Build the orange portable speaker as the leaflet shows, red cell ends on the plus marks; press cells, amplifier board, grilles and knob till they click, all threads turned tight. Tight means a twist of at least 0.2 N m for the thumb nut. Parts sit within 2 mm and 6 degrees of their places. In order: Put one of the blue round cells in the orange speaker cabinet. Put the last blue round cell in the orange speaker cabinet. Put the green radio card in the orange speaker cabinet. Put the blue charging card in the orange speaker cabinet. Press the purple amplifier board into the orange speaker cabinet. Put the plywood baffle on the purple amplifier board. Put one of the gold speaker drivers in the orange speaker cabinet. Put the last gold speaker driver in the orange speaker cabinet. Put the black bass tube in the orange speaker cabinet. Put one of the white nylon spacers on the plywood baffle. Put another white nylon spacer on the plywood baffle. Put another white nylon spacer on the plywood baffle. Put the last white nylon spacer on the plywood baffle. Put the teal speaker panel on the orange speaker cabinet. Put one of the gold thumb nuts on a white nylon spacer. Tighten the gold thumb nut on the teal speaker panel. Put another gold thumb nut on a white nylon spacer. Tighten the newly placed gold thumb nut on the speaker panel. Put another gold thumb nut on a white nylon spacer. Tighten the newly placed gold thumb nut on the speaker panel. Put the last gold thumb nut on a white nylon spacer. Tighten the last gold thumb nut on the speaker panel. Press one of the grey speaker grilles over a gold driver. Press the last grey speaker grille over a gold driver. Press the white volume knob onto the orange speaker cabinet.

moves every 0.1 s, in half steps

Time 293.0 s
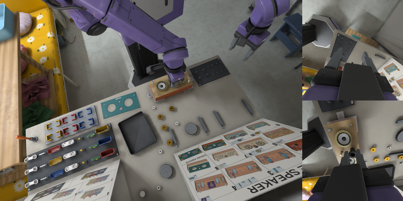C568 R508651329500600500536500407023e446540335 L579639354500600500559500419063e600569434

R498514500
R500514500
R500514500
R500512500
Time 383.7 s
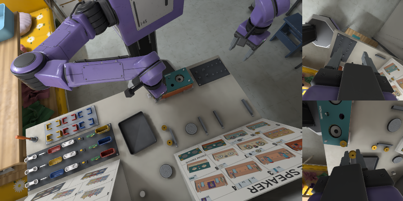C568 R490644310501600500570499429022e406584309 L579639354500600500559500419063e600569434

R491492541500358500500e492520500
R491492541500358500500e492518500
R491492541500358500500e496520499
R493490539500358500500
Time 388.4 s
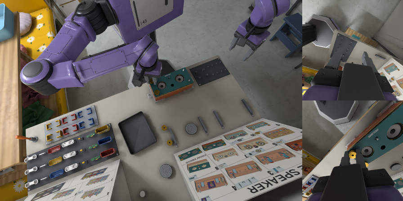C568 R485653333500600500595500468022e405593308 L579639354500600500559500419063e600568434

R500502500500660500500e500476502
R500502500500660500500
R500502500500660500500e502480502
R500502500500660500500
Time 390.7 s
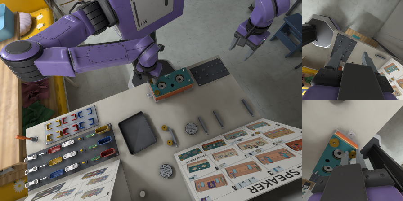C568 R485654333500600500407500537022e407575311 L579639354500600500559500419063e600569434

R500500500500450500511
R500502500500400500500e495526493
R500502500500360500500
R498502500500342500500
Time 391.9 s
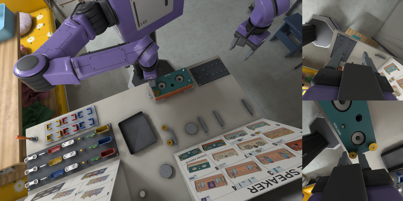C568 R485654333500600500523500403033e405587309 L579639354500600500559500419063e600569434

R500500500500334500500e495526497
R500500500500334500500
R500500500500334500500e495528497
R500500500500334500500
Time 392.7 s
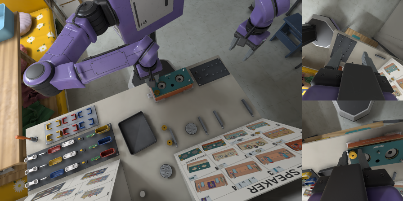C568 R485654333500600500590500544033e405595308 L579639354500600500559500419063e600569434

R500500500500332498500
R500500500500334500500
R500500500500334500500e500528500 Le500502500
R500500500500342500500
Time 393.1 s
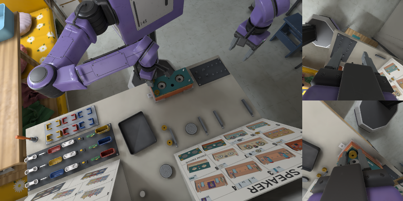C568 R485654333500600500521500598033e405599308 L579639354500600500559500419063e600569434

R500500500500384500500
R500500500500440500467
R500500502500520500500
R500500500500588500500e500488500
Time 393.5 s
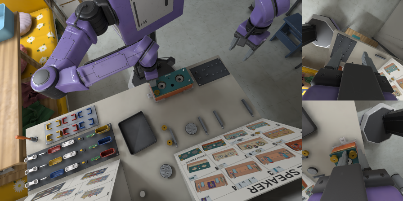C568 R485654333500600500477500597033e405601308 L579639354500600500559500419063e600569434

R500500500500634500500
R500500500500654500500
R500500500500662500500e498480500
R500500500500666500500
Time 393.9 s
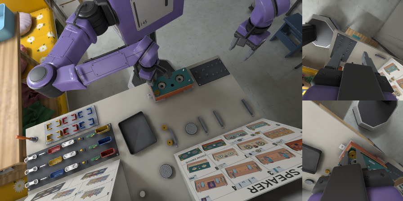C568 R485654333500600500550500586022e405598308 L579639354500600500559500419063e600569434

R500500500500666500500
R500500500500666500500e498474502
R500500500500666500500
R500500500500668500500e500478502
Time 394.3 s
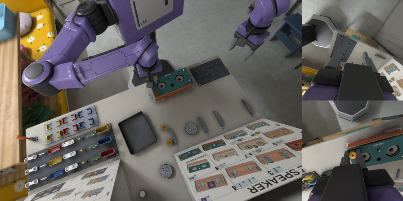C568 R485654333500600500599500515022e405594308 L579639354500600500559500419063e600569434

R500500500500668500500
R500500500500668500500e506480501
R500500500500666502500
R500500500500666500500
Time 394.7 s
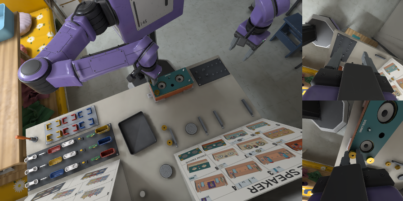C568 R485654333500600500573500431022e405590309 L579638354500600500559500419063e600569434

R500500500500666500500e503474503
R500500500500668500500
R500500500500668500500e505476503
R500500500500668500500
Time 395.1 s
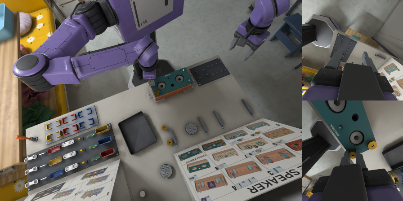C568 R485654333500600500492500400022e406586309 L579639354500600500559500419063e600569434

R500500500500666500500
R500500500500666500500e503470505
R500500500500666500500
R500500500500668500500e505474505
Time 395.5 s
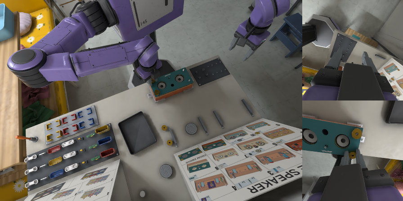C568 R485654333500600500417500444022e406581310 L579639354500600500559500419063e600569434

R500500500500668500500
R500500500500658500500
R500500500500616500500
R500500500500568500500e499486504
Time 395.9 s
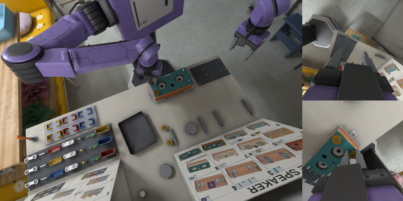C568 R485654333500600500403500524022e408576311 L579639354500600500559500419063e600569434

hold
hold
hold
hold
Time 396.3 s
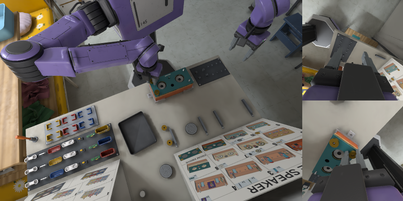C568 R485654333500600500407500537022e408575311 L579639354500600500559500419063e600569434

R500500500500452500511
R500500500500400500500e494526492
R500500500500360500500
R498500500500342500500
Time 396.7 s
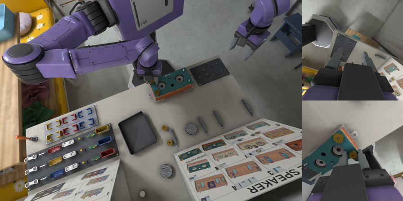C568 R485654334500600500400500498033e407578311 L579639354500600500559500419063e600569434

R498500500500336500500e493532494
R500500500500334500500
R500500500500334500500e497538493
R500500500500334500500
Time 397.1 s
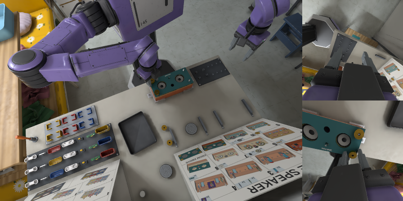C568 R485654333500600500438500421033e406583310 L579639354500600500559500419063e600569434

R500500500500334500500
R500500500500334500500e497532495
R500500500500334500500
R500500500500332500500
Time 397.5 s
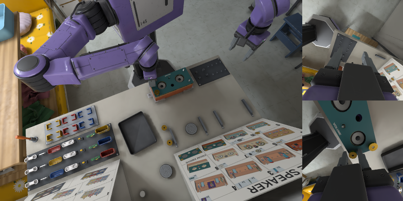C568 R485654333500600500523500403033e405588309 L579639354500600500559500419063e600569434

R500500500500332500500e497526497
R500500500500332500500
R500500500500334500500e497530497
R500500500500334500500
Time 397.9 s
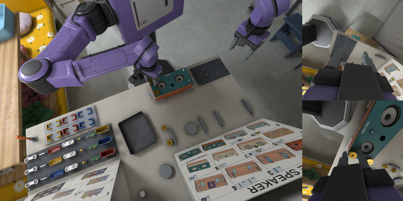C568 R485654333500600500591500457033e405591308 L579639354500600500559500419063e600569434

R500500500498334500500
R500500500500334498500e500526500
R500500500500334498500
R500500500500334500500
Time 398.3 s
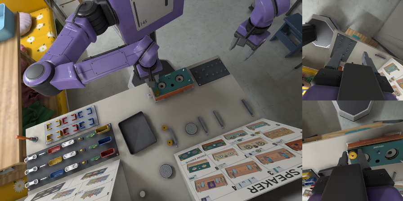C568 R485654334500600500590500544033e405595308 L579639354500600500559500419063e600569434

R498500500500332500500e498528500 Le500500500
R500500500500332500500
R500500500500332500500
R500500500500342500500e500528500
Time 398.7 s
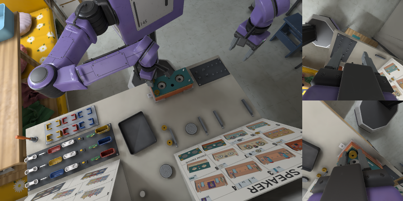C568 R485654333500600500521500598033e405599308 L579639354500600500559500419063e600569434

R500500500500384498500
R500502500500440500467
R500500500500520500500
R500500500500588500500
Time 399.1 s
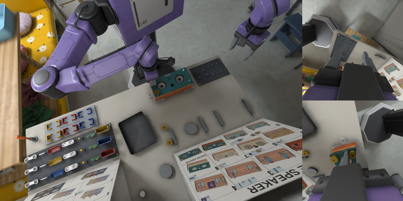C568 R485654333500600500477500597023e405602308 L579639354500600500559500419063e600569434

R500500500500634500500e498480500
R500500500500656500500
R500500500500664500500
R500500500500666500500e502478500
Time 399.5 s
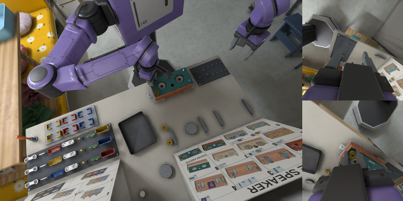C568 R485654333500600500551500586023e405598308 L579639354500600500559500419063e600569434

R500500500500666500500
R500500500500666500500
R500500500500666500500e498474502
R500500500500666500500
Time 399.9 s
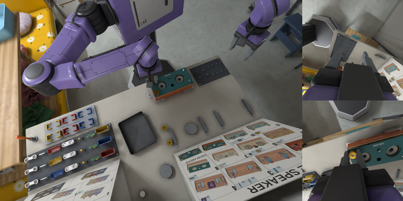C568 R485654333500600500599500515023e405594308 L579639354500600500559500419063e600569434

R500500500500668500500e500476502
R500500500500668500500
R500500500500668500500e504480501
R500500500500666500500
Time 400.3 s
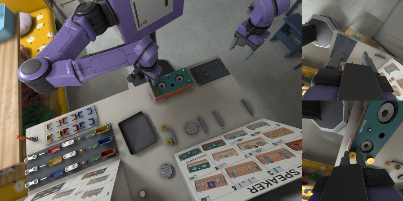C568 R485654333500600500573500431023e405590309 L579639354500600500559500419063e600569434

R500500500500666500500
R500500500500666500500e503474503
R500500500500668500500
R500500500500668500500e501472504
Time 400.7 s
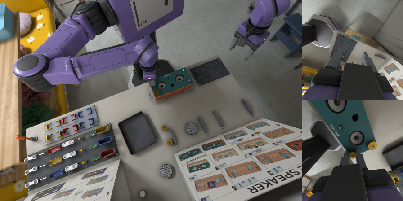C568 R485654333500600500492500400023e406586309 L579639354500600500559500419063e600569434

R500500500500668500500
R500500500500666500500e503474505
R500500500500666500500
R500500500500666500500e505472505
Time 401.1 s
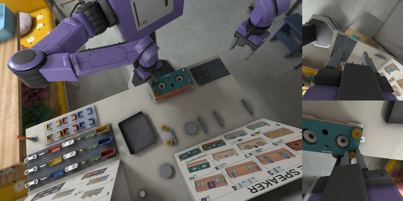C568 R485654333500600500417500444023e406581310 L579639354500600500559500419063e600569434

R500500500500668500500
R500500500500660500500e505470507
R500500500500618500500
R500500500500568500500
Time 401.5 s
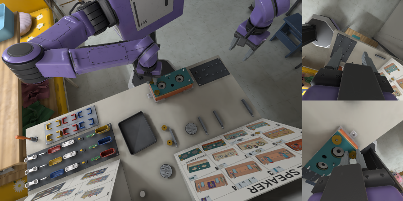C568 R485654333500600500403500525023e407577311 L579639354500600500559500419063e600569434

hold
hold
hold
hold
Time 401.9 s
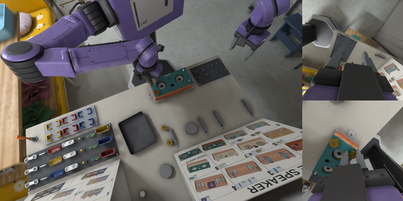C568 R485654333500600500407500537023e407576311 L579639354500600500559500419063e600569434

R500500500500450500510
R500500500500400500500e495524493
R500500500500360500500
R498500500500344500500
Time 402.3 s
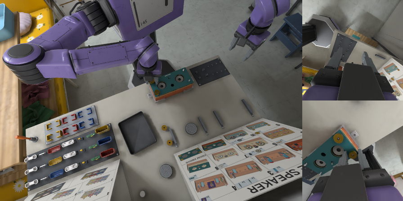C568 R485654333500600500400500498033e407578310 L579639354500600500559500419063e600569434

R498500500500338500500e493532494
R500500500500334500500
R500500500500332500500e495534495
R500500500500332500500
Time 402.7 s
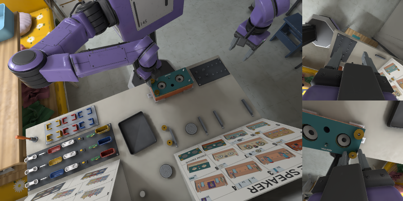C568 R485654333500600500438500422033e406583310 L579639354500600500559500419063e600569434

R500500500500334500500e497534495
R500500500500334500500
R500502500500334500500
R500502500500334500500e501530496
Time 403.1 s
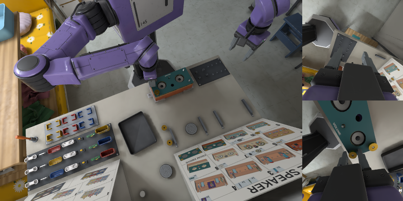C568 R485654333500600500523500403033e405587309 L579639354500600500559500419063e600569434

R500500500500334500500
R500500500500332500500
R500500500498332500500e498526498
R500500500500334500500
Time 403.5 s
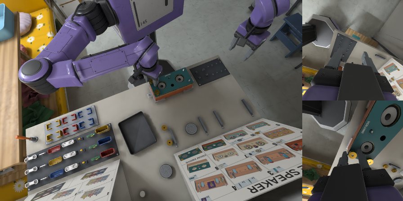C568 R485654333500600500590500457033e405591308 L579639354500600500559500419063e600569434

R500500500500334500500e498530498
R500500500500334500500
R500500500500334498500
R500500500500332498500e496528499
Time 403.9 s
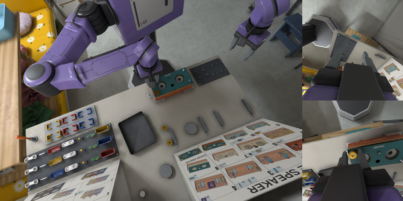C568 R485654333500600500590500544033e405595308 L579639354500600500559500419063e600569434

R500500500500332500500
R500500502500332500500
R500500500500334500500e500526500
R500500500500342500500
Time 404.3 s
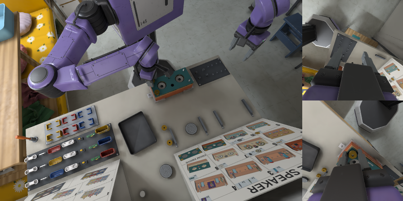C568 R485654333500600500521500598033e405599308 L579639354500600500559500419063e600569434

R500500500500384500500
R500500500500440500467
R500500500500520500500
R500500500500588500500e500490500
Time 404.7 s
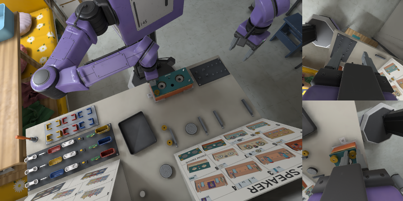C568 R485654333500600500477500597024e405601308 L579639354500600500559500419063e600569434

R500500500500634500500
R500500500500656500500
R500500500500664500500e498480500
R500500500500666500500
